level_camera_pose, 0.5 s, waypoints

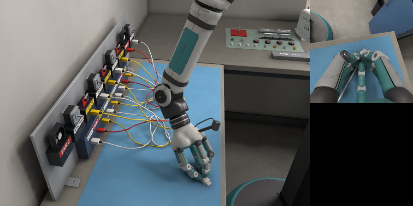R 129 669 567, 38 73 -57, -92 21 -34, 12, tips 0 -14 146, 13 -4 146, 8 12 146, -7 11 145, -12 -5 145. Camera 688, -1 59 81, 100 1 0
R532667392538573443408521466012t500500500i500500500m500500500r500500500l500500500

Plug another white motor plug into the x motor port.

R532667392540568439409523466000t500505498i493503497m496494497r503494497l506503497
